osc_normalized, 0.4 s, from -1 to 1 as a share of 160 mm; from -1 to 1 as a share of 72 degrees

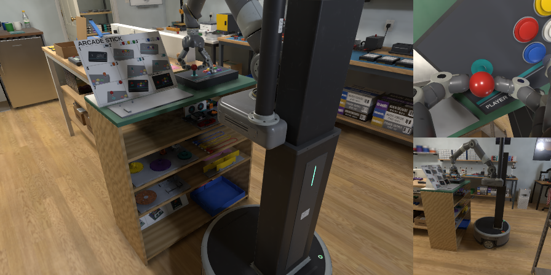R 645 -59 961, 0 0 -100, -58 -82 0, 29, tips 0 -28 158, 30 96 176, 0 24 160, -30 95 176. Base. Camera -544 697 1335, 72 -50 -49, -58 -82 -2

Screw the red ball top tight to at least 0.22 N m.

[-0.002, -0.001, 0.003, -0.003, -0.004, -0.612, 0.82, 0.000, 0.000, 0.000, 0.000, -0.007, 0.000, 0.000, -0.007, -0.005, 0.000, 0.000, 0.000, 0.000, 0.000, 0.000]
